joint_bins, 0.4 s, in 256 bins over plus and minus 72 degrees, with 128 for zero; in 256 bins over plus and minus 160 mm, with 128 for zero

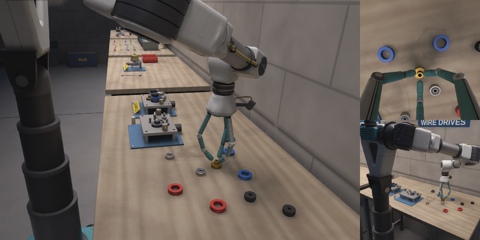R joints 74 37 -100 80 -100 69 -5, 540 -150 853, -1 0 -100, -63 -77 0, 19, tips 0 -17 199, 13 8 198, -14 8 198. Torso joints 488. Base. Camera 308 -872 1281, 15 91 -38, 99 -15 2

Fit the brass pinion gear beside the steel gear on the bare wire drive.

127 128 128 127 128 127 128 37 128 128 128 128 128 128 128 128 128 128 128 128 128
